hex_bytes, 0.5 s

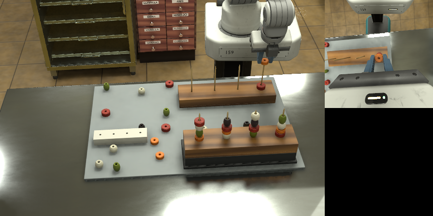R 282 869 1222, -1 93 37, 100 0 4, 24. Camera 1930, -3 65 76, 100 4 0

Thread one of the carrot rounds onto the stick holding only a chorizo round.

7A58048E6800800800E4C
